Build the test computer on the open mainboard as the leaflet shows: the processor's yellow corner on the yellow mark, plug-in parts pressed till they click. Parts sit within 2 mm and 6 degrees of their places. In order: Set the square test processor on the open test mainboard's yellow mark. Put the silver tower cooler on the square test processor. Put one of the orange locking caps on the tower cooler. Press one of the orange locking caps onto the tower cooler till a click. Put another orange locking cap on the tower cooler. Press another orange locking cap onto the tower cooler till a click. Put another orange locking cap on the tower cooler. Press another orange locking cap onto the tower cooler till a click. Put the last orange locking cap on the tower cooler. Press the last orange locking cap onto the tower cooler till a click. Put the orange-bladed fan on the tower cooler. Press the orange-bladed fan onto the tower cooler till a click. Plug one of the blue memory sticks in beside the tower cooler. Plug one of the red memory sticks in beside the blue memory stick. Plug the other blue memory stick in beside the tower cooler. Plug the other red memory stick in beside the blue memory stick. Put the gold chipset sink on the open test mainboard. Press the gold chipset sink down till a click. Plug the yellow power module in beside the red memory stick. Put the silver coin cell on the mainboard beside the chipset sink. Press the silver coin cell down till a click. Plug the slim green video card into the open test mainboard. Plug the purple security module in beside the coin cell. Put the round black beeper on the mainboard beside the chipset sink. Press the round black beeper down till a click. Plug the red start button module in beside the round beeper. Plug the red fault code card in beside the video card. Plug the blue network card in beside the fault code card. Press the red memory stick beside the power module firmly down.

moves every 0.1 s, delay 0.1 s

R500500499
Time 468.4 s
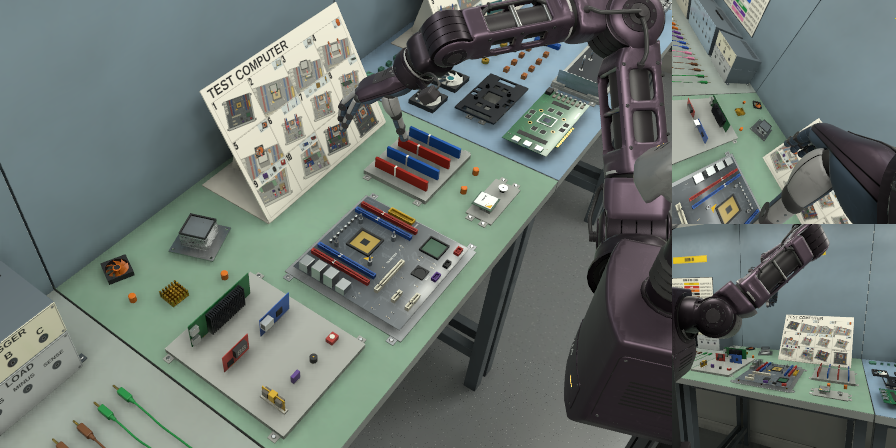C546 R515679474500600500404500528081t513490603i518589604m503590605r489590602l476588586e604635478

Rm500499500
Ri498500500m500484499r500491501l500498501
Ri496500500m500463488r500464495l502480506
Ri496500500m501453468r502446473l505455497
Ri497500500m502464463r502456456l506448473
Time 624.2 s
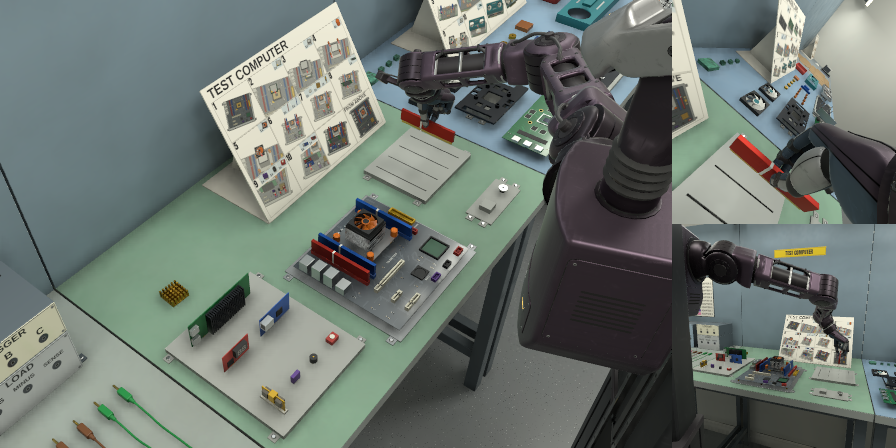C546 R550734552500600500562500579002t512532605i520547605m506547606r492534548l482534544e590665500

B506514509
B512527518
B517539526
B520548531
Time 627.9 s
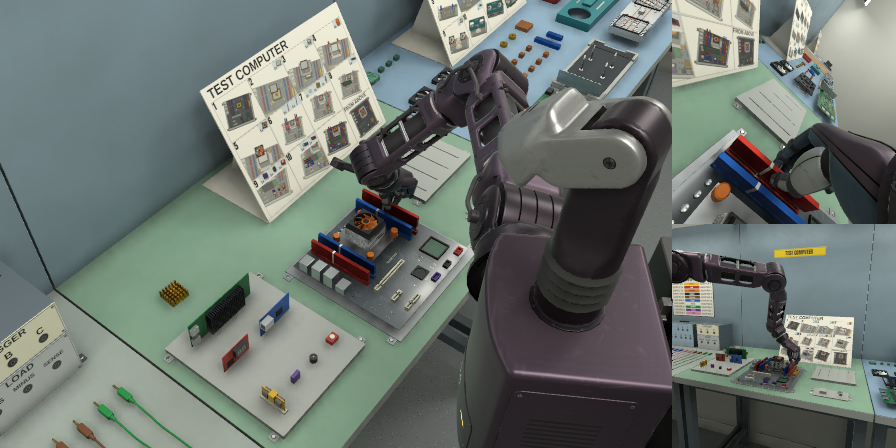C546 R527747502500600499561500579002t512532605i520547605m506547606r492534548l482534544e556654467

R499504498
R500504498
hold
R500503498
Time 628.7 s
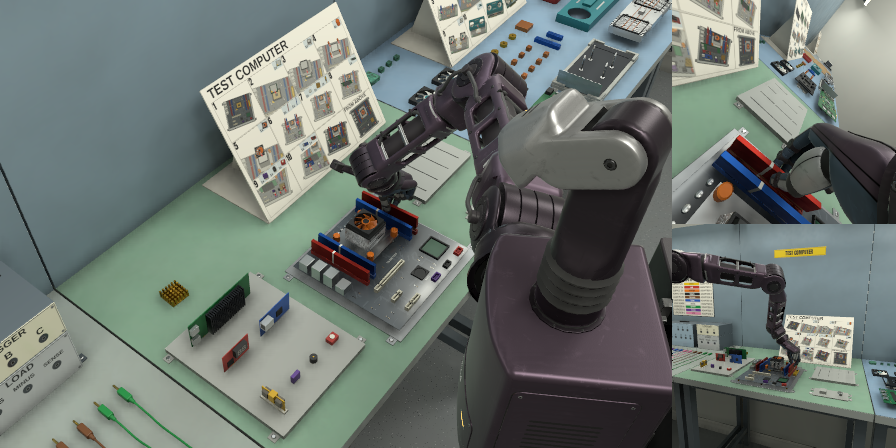C546 R527748503500600500561500579002t513532605i520547605m506547606r492534548l482534544e556655467

R499506496501500502500t508545465i495477487m497475483
R499508495t509546462i494476486m497474482r500501500
R500509496t509546463
R500510497500500500500i494475485r500501499l500501499
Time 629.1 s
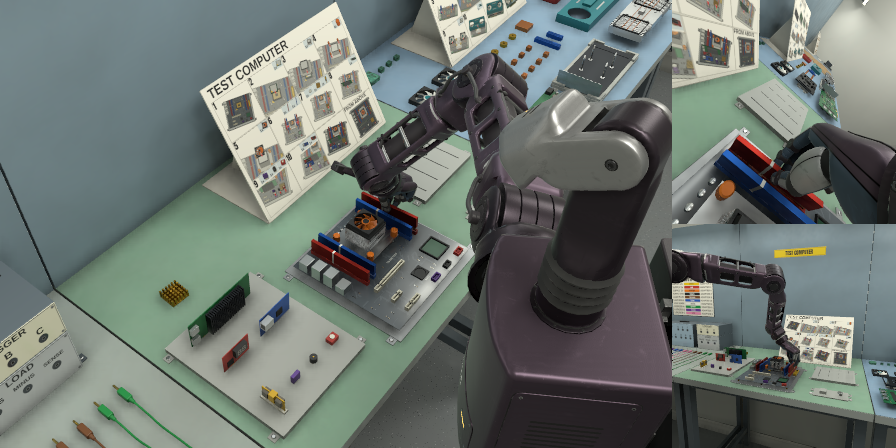C546 R527749502498600502561500579000t513534604i520547605m505547605r492535548l482534544e556655467

R500512496
R500513496
R500514496
hold
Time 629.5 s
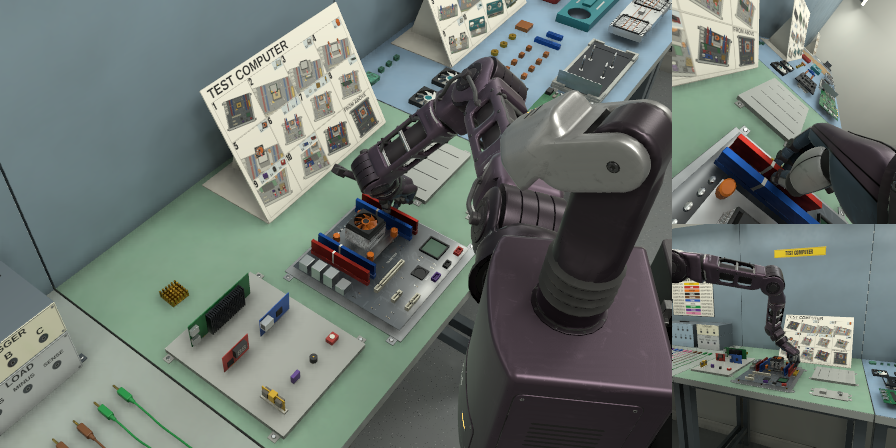C546 R527750502498600503561499579000t513534604i520547605m505547605r492536547l482535543e556657467

hold
R499508498
R500504498
R500502499
R500501499
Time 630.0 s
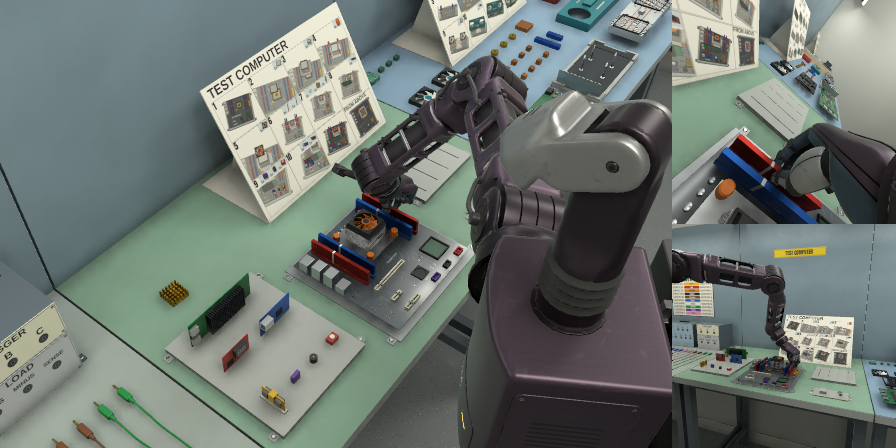C546 R527750502498600502561500579000t513534604i520546605m505546605r492536547l482535543e556656467

R499500498
hold
hold
R501500500t504528486i497487494m499486493
R501499501t501500500i500499500m500499500
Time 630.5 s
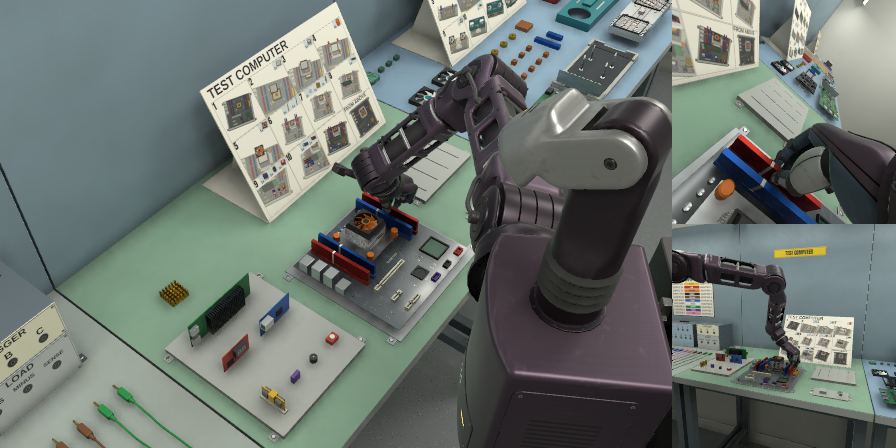C546 R527750502498600502561500579000t513534604i520547605m505546605r492536547l482535543e556656467

R501498500t500498500i500502500m500502500
R500495500t500497500i500504500m500503500
R500490499t500499499
R500485499i500501500
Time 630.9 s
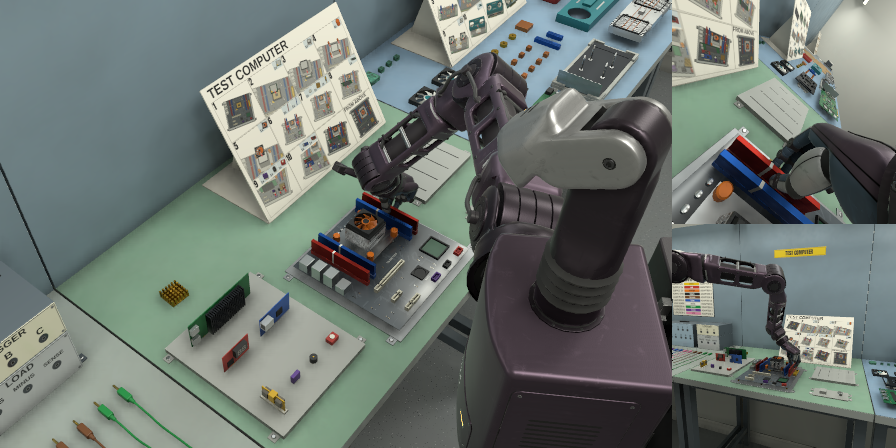C546 R528749503498600502561500579006t513530605i520549605m505548606r492536547l482535543e556655467

R500489498i500498500
Rt500499500i500498500r500499503l500500502
Rm500500499l500498504
Rr500498506l501497504
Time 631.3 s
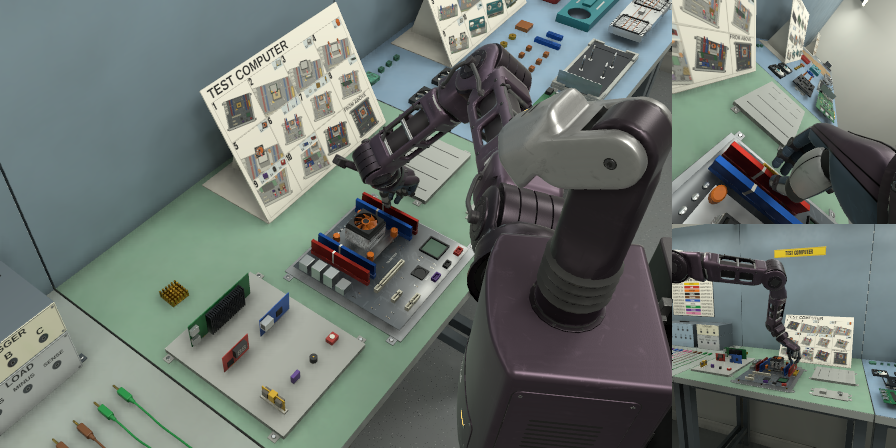C546 R528745502498600502561500579007t513530604i520549605m505550606r492536548l482535543e557651467

Ri500501500l501498504
R498492498500499500500t500488500i500513500m500512500r500500503l500500502
R493479496500498500500t500477500i500524500m500523500r500500502l500500502
R481471491500494500500
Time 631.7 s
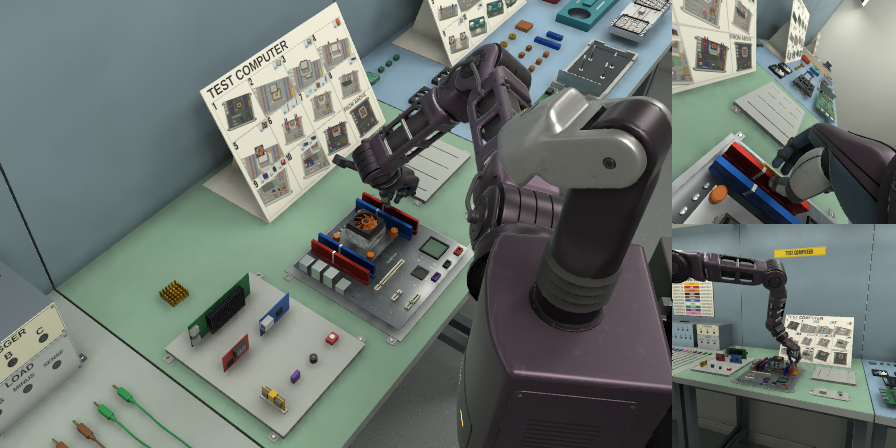C546 R527744502498600502560500580012t513527604i520551605m505552605r492534553l482533548e557651467

R466473484500488500500r500500502
R452482478500484500500l500500501
R444491475500481499500
R445497476500480499500
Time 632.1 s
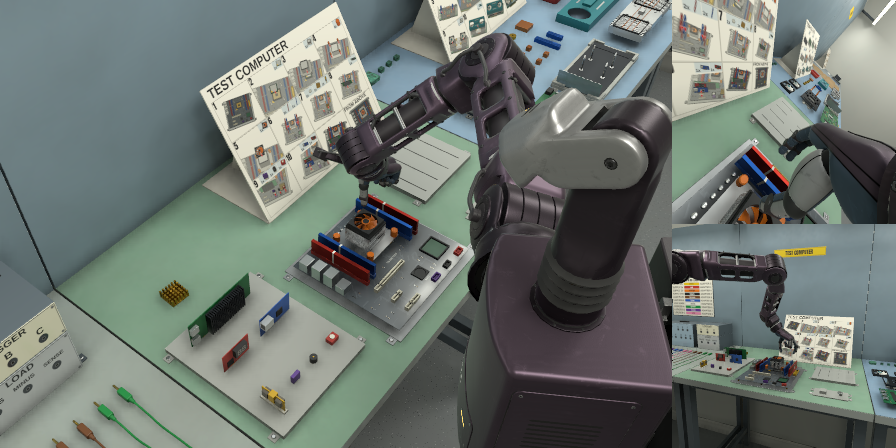C546 R515734497498600501548500588053t513507604i520572605m505572605r492534555l482533549e557648467

R451500478500481500500
R455500479500481500500e481519498
R453500477500479500500e475515497
R446499476500477500500e474515496
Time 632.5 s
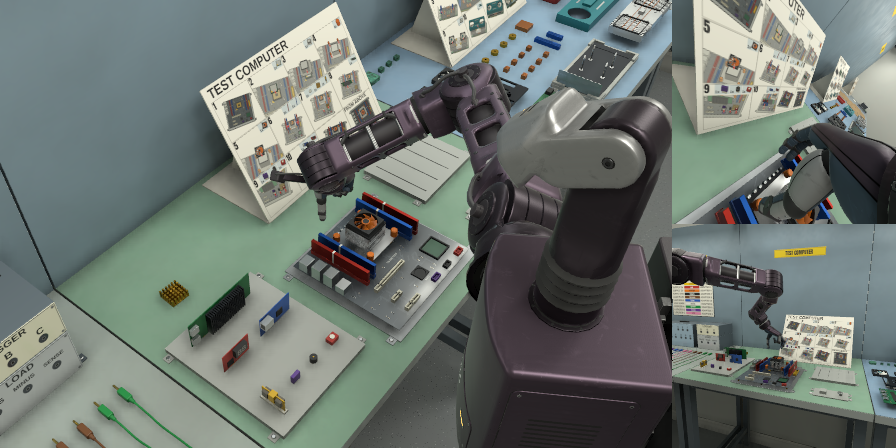C546 R494734488499600500522500598054t513506604i520572605m505573605r492534555l482533550e550660467

R442500474500475500500
R442499474500474500500
R443499473500474500500
R442499473500474501500
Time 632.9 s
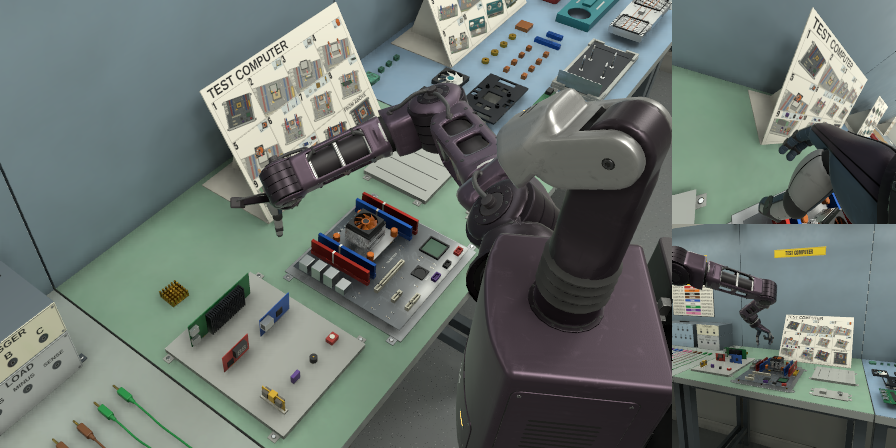C546 R471734478500600500487500599054t513506604i520572605m505573605r492534556l482533550e538667464

R442500473500475501500
R442501473500475500500
R444505474500477500500
R445511474500478501500
